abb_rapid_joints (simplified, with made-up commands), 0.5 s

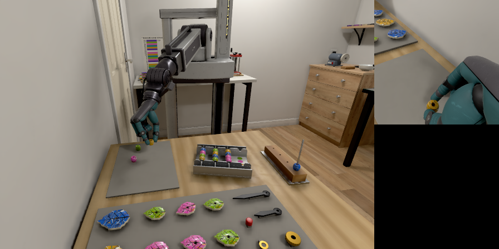R joints 16 74 37 -4 -32 45, 670 -154 64, 30 30 -91, 65 -76 -3, 0, tips 15 34 122, 16 62 122, 7 33 78, -8 29 71, -17 30 62. Torso joints 683. Camera 1247 -14 372, -92 -3 -40, -2 100 -2
MoveAbsJ [16.1,74.2,37.1,-3.8,-32.3,44.7], v10, fine, tool0;
g_MoveTo 0.0;
Set_thumb [15.1,34.2,121.6];
Set_index [16.1,61.5,122.0];
Set_middle [6.7,33.1,78.5];
Set_ring [-8.1,29.4,71.4];
Set_little [-16.7,30.1,62.4];
Set_torso [683.0];

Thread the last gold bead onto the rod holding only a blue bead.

MoveAbsJ [2.7,80.1,50.7,-16.9,-46.8,69.5], v300, fine, tool0;
Set_thumb [15.9,44.2,118.1];
Set_index [17.7,50.8,119.3];
Set_middle [6.7,31.4,72.0];
Set_ring [-8.0,27.8,65.1];
Set_little [-16.4,30.2,58.0];
